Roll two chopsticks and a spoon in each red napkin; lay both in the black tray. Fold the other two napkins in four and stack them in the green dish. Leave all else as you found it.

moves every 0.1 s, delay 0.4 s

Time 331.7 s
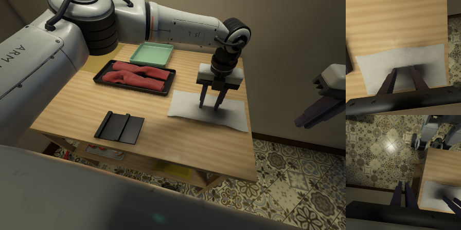C554 R594584301500600500403500523011e631538239 L536605335500600500597500477047e465523315 E514554

L500503500
L500505500
L500505500
R500500500 L500506500
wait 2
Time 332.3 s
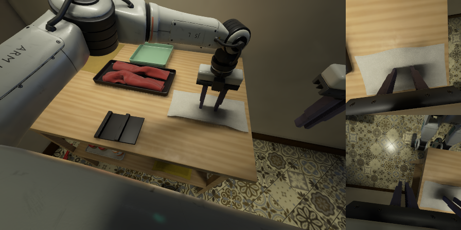C554 R594584301500600500403500523011e630538239 L536606335500600500597500477047e465524315 E514554

L500505500
hold
hold
L500505500500500500493
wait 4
L499504500
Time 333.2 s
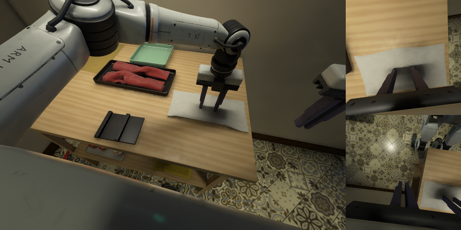C554 R594584301500600500403500523011e631538239 L536606335500600500597500477047e465524315 E514554

L499505500500500500495
hold
hold
hold
